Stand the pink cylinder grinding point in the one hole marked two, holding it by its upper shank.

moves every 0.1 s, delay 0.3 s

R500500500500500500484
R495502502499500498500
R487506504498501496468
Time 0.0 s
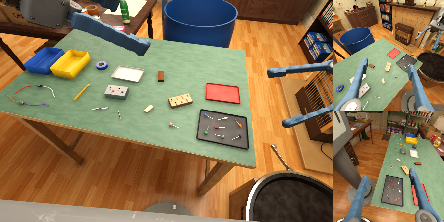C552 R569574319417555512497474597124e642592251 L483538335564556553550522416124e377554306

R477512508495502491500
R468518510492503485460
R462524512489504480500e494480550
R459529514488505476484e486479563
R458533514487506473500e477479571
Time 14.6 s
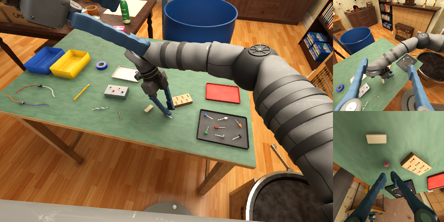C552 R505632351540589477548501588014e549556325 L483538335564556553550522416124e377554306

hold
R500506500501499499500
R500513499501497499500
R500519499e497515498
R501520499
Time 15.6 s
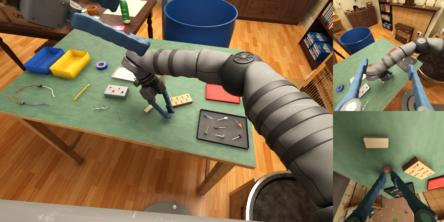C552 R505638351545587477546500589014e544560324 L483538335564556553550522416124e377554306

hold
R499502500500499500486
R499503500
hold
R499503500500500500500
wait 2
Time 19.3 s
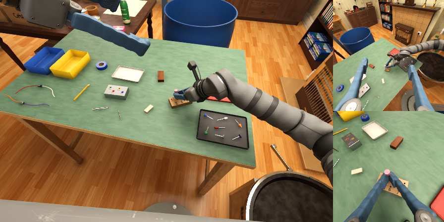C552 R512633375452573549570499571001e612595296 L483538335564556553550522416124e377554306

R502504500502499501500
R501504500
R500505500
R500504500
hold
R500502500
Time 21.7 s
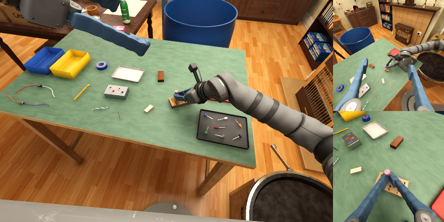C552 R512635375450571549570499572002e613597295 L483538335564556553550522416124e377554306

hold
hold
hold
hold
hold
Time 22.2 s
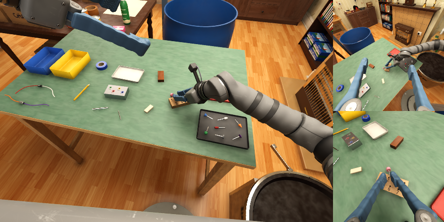C552 R512635375450571549570499572012e613597295 L483538335564556553550522416124e377554306

R500501500
hold
hold
R500500500
hold
R500499500
R500499500500500500507
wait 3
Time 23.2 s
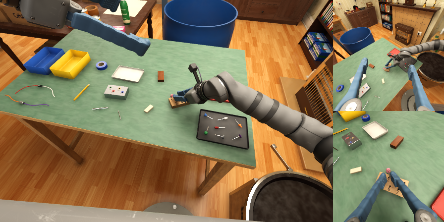C552 R512635375450571549570499572012e613597295 L483538335564556553550522416124e377554306

R500500500500500500509
R500498500
R499496501
R495490505
R490486510
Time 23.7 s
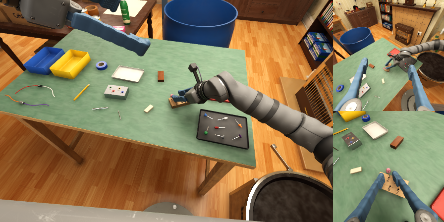C552 R512635375450571549570499572024e613597295 L483538335564556553550522416124e377554306

R486483515
R484484517
R483489514
R481494509
R482499501
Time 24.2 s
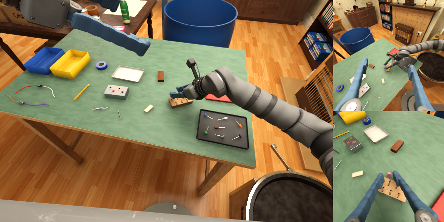C552 R510630378450571549570499572028e610595298 L483538335564556553550522416124e377554306

R485501495
R494501490
R503501487
R509500487
R510500488
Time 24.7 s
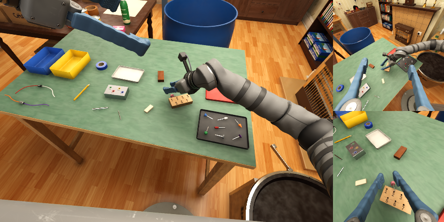C552 R502628381450572549570499572028e604594303 L483538335564556553550522416124e377554306

R507499492
R504498495
R502493498
R503487498
R509480495
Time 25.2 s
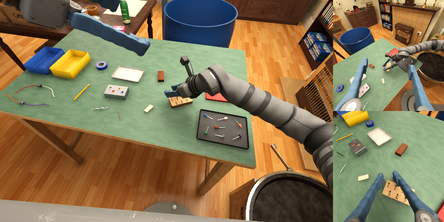C552 R505628376450571550570499572028e607594300 L483538335564556553550522416124e377554306

R516475490500500500532
R525474484
R532477480
R534483479
R531489481
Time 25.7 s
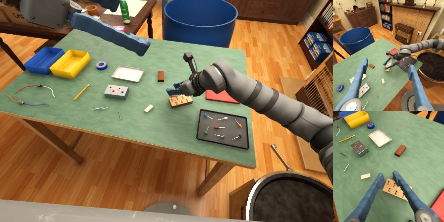C552 R508622374451571550570499572028e611591300 L483538335564556553550522416124e377554306

R524493485
R517495489
R510497493
hold
hold
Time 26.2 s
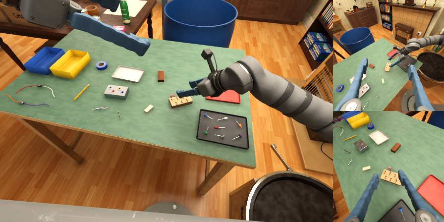C552 R520615366450571550570499572060e623587292 L483538335564556553549522416124e377554306

hold
R497502506497501502474
R492504512494502504460
R487507519487504508460
R485511522482506511460
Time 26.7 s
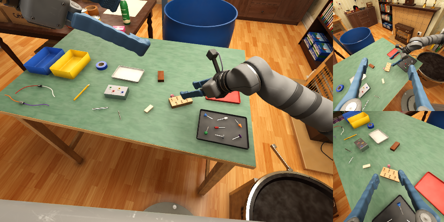C552 R523614364450571549570499572060e625586290 L483538335564556553550522416124e377554306

R485514523477507512463
R485517522475508512500
R486518521474509512500
R486520519474509511500
R487522518474509510500
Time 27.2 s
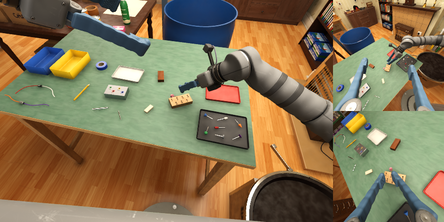C552 R518618372444575536573524564020e618588296 L483538335564556553550522416124e377554306

R487524517475509508500
R488526514479507506500
R489526511485505504500
R492524506491503502500
R495520503
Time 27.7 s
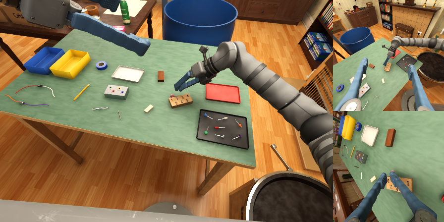C552 R512627380436576514574555538009e605590305 L483538335564556553550522416124e377554306

R497515500
R498510499
hold
hold
hold
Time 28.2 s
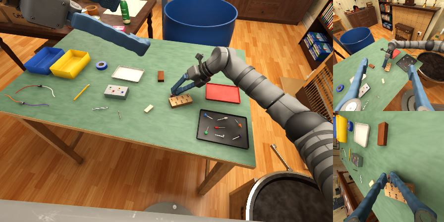C552 R509636382435575508574561529009e597592307 L483538335564556553550522416124e377554306

R500502498
R499504496500500499500
R498505496
R498504496
hold
hold
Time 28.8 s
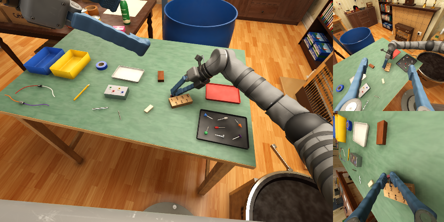C552 R509638382435575508574561529009e597593307 L483538335564556553550522416124e377554306

hold
R500501500500500500491
hold
hold
R500500500
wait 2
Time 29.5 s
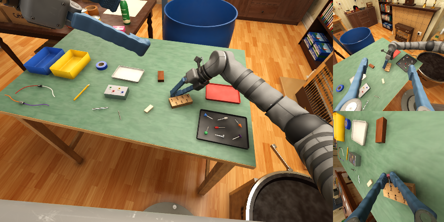C552 R508639381435576508574560530009e597594306 L483538335564556553550522416124e377554306

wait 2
R500496501
R500491500501499500500
R499484496504498500500
R497480490508496501500
R494480482515492501500e518507486
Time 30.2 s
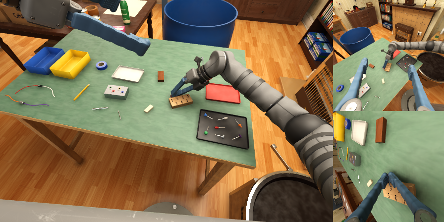C552 R508639381435576508574560529001e597594306 L483538335564556553550522416124e377554306

R492483475522488501500e522513479
R489488469527486500500
R489492467530485499500
R488497466530485499500
R488502466530485498500
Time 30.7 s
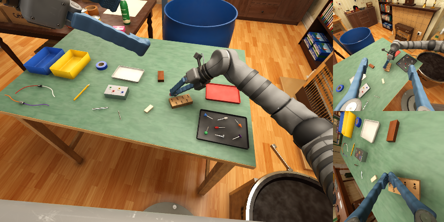C552 R507631376434574514571555544001e603595303 L483538335564556552549522416124e377554306

R488508467530486497500
R489512468529488496500
R490516473525490496500
R493519479520492496500
R495518487513495497500
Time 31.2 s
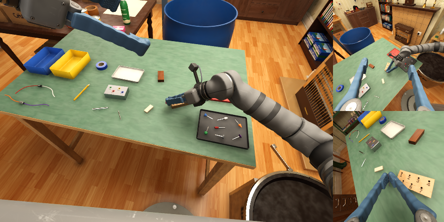C552 R502630363431566530560529575001e612602291 L483538335564556552549522416124e377554306

R498515494
R499509497
R500505499
hold
hold
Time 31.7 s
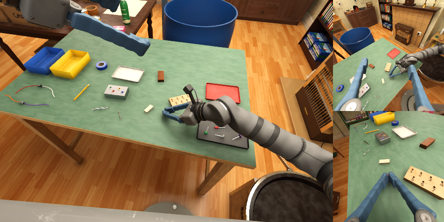C552 R499637353430559541551500586001e615608282 L483538335564556553550522416124e377554306

hold
R500500500500500500510
R500500500500500500508
hold
hold
hold
